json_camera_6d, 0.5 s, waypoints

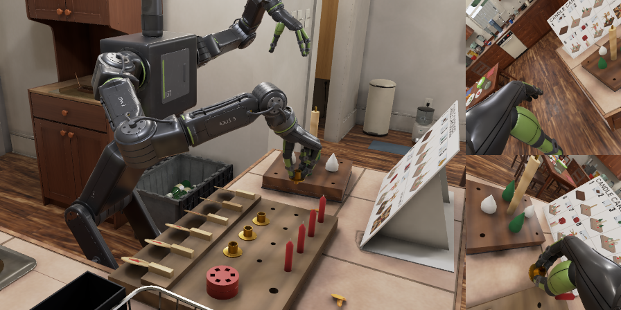R 161 41 1134, -3 93 37, 90 -13 41, 12, tips 15 31 125, 24 58 125, 6 58 126, -10 43 56, -22 41 51. L 188 -355 1564, -3 93 37, -91 -18 37, 96, tips 15 12 123, 21 -106 124, 4 -106 125, -13 -107 122, -28 -104 102. Base. Camera 563, 3 -93 -37
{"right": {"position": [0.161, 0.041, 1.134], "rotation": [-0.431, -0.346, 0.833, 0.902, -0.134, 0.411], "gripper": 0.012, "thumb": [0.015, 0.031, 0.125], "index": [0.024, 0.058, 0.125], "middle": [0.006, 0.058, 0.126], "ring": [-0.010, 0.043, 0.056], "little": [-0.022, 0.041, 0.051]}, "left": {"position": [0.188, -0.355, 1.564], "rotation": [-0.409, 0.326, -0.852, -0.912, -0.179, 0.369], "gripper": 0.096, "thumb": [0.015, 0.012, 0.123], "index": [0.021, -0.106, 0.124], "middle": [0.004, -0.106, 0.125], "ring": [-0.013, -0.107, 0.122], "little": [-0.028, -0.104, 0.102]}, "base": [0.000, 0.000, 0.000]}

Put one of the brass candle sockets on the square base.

{"right": {"position": [0.253, 0.014, 1.199], "rotation": [-0.431, -0.350, 0.832, 0.901, -0.127, 0.414], "gripper": 0.000, "thumb": [0.016, 0.049, 0.120], "index": [0.022, 0.051, 0.123], "middle": [0.006, 0.049, 0.122], "ring": [-0.010, 0.043, 0.056], "little": [-0.021, 0.041, 0.051]}, "left": {"position": [0.188, -0.355, 1.565], "rotation": [-0.409, 0.325, -0.853, -0.912, -0.179, 0.369], "gripper": 0.096, "thumb": [0.015, 0.012, 0.123], "index": [0.021, -0.106, 0.124], "middle": [0.004, -0.106, 0.125], "ring": [-0.013, -0.107, 0.122], "little": [-0.028, -0.104, 0.102]}, "base": [0.000, 0.000, 0.000]}
